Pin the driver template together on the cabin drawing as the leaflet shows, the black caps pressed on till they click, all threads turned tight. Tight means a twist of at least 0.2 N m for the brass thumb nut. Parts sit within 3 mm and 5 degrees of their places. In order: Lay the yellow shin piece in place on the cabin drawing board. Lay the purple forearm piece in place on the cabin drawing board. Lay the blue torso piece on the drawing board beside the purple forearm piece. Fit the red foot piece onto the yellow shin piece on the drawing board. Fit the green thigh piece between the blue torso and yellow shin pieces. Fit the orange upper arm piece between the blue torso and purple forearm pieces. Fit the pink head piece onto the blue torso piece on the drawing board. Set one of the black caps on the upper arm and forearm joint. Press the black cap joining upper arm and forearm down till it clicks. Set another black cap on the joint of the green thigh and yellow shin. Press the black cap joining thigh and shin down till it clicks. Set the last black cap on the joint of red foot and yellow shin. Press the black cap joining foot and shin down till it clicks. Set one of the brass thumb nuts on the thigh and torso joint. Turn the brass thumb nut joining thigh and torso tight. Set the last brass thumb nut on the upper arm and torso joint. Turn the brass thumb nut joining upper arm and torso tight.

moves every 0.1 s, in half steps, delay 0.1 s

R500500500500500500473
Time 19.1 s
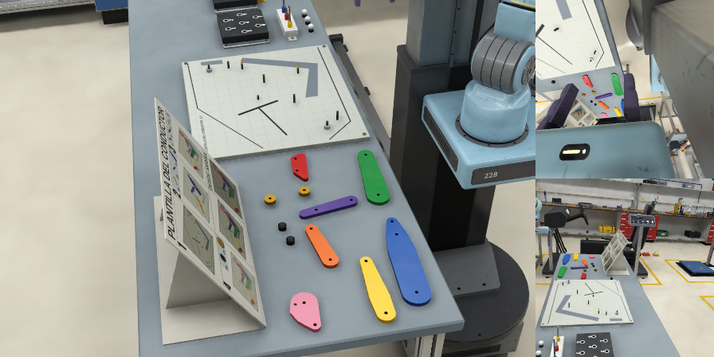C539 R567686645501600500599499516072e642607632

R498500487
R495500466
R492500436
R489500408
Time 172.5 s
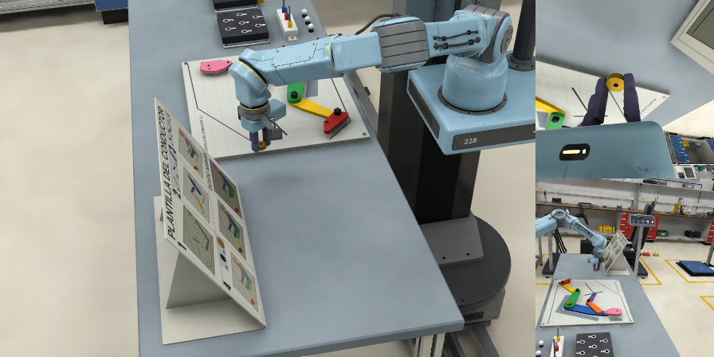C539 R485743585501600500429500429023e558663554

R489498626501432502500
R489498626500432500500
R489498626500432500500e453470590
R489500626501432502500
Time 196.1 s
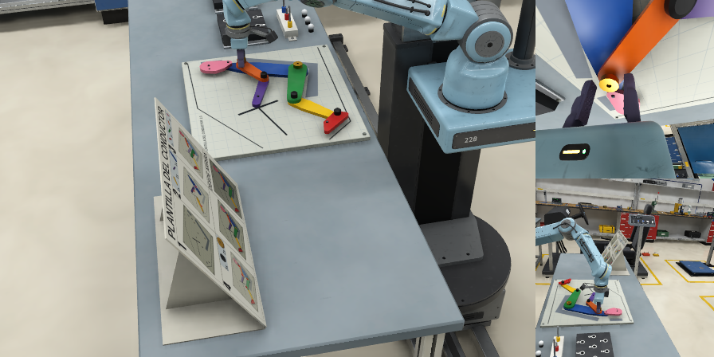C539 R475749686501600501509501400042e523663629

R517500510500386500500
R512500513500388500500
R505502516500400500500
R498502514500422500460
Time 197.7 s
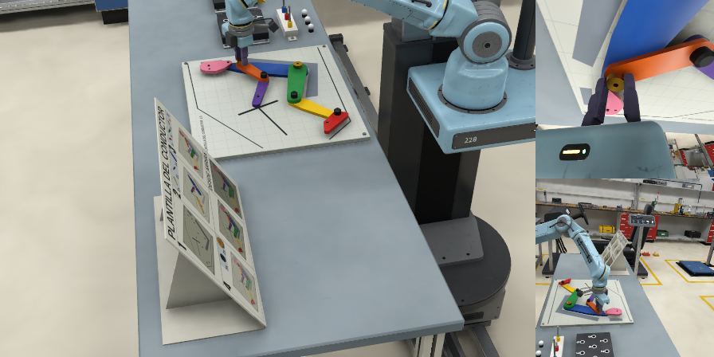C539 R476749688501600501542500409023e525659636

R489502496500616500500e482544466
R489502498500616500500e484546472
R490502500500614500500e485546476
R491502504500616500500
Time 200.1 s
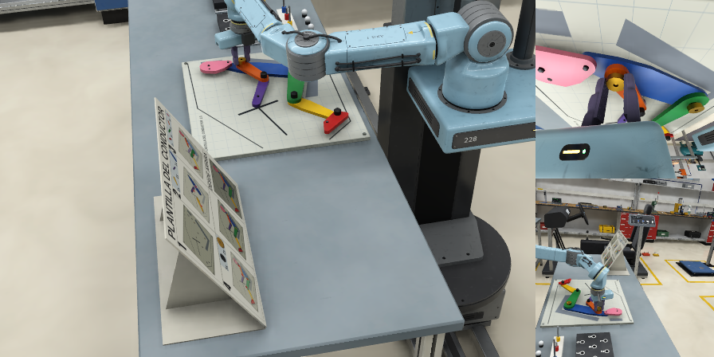C539 R477749692501600500591499541023e517706622

R500500500500500500500
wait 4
R500500500500500500519
hold
hold
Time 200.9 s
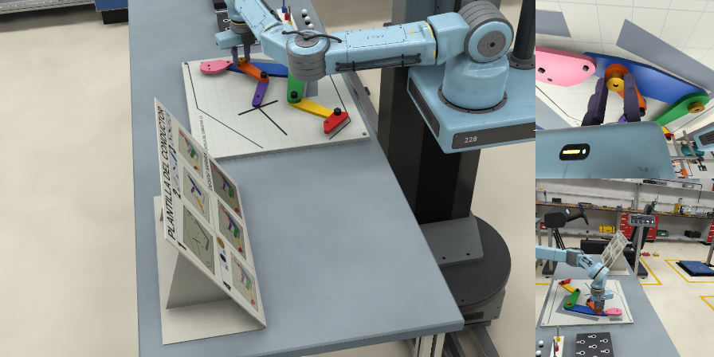C539 R477749692501600500591499541027e517706622

hold
hold
hold
R501498502500488500500
R505498506500460500500
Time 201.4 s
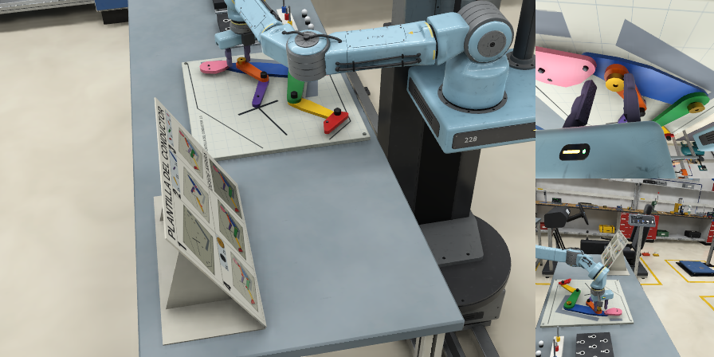C539 R477749692501600500591499541042e517706622

R504498512500428500500
R498498514500406500500e496468515
R490498513500394500500e498466517
R484500509500390500500e499466518
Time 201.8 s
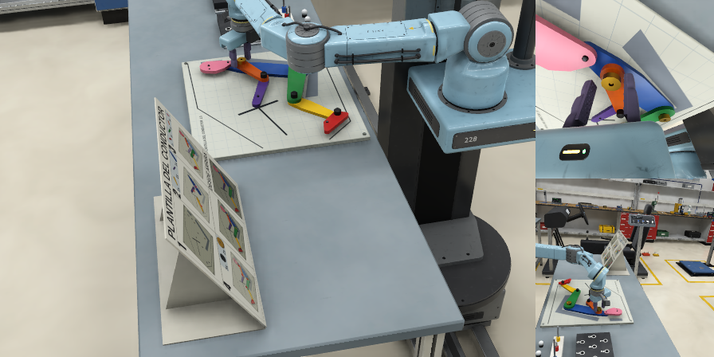C539 R477749695501600500562499579042e517701623

R481500504500390500500e501464514
R480500500500390500500e499468516
R482500496499390498500e503470510
R484498492499390498500e503466508
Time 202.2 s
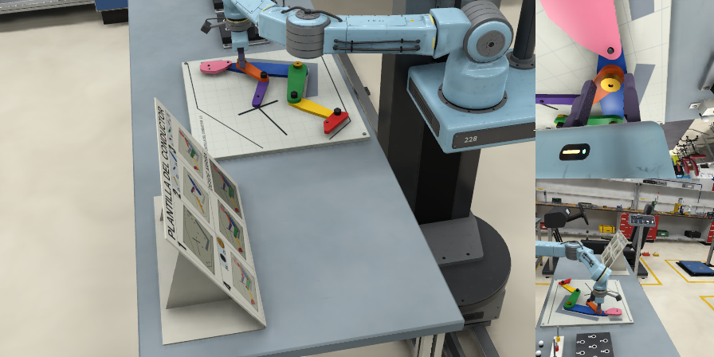C539 R474749696501600501483500599042e517694626

R486500488500390500500e502466503
R486500485498390501500e504468499
R490500483500390500500
R495500484500390500500
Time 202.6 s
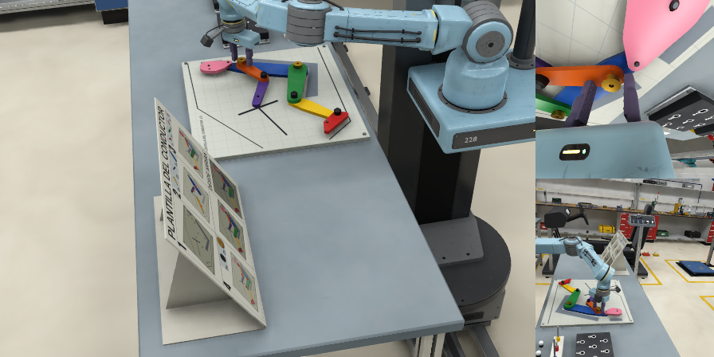C539 R470749693501600500416501554042e517686627

R498500481499390498500
R501500482499392498500e508466494
R504500482500390500500e508464494
R510498483500388500500e509458496
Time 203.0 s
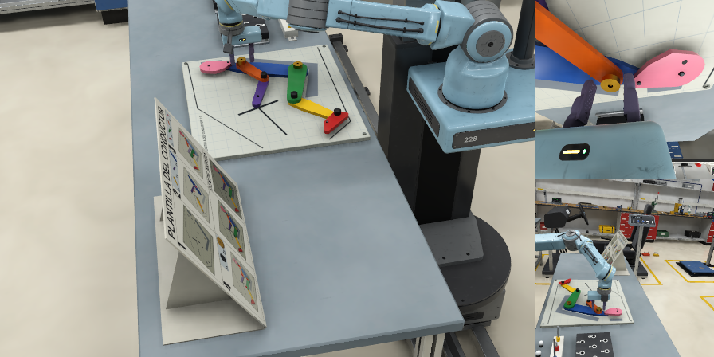C539 R470749690502600500403502475042e519678627

R515498486500390500500e510456500
R514500489500390500500
R515500494500392500500
R519500498500388500500
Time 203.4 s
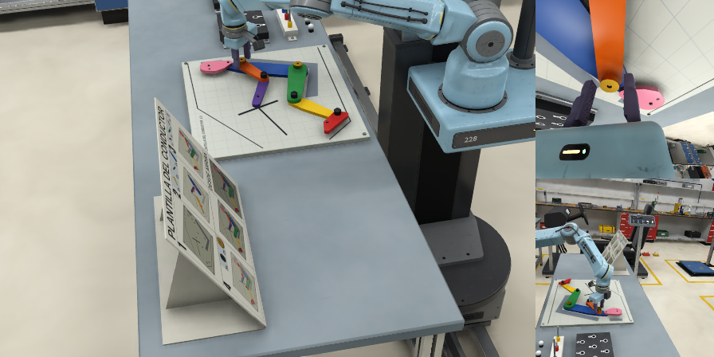C539 R472749686501600501454501411042e521669627

R517500502500398500500
R512502509500414500500e511476524
R506504511500438500460
R502502506500470500460
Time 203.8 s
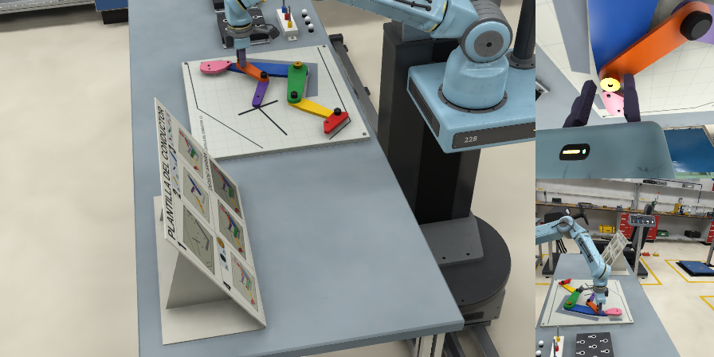C539 R476750687501600500528500404042e524660632

R501500502500492500460
hold
hold
hold
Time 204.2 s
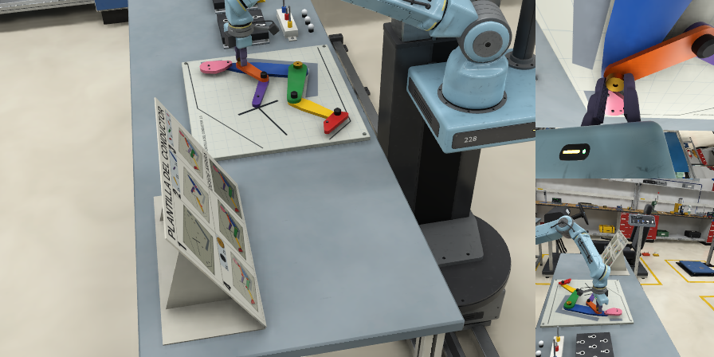C539 R475750688501600501541500409023e524660634

R502500496500514500500
R499500496500544500500
R495500496499574498500
R492502496499598498500
